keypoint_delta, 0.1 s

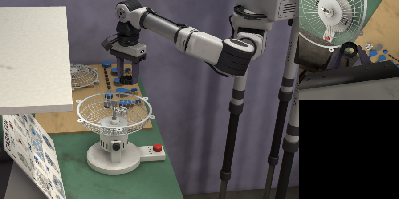R -45 689 1469, 0 100 0, -80 0 60, 48. Base. Camera 930, 2 46 89, 100 -4 0

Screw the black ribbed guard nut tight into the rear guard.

R492500473499500524501501475 B500500500
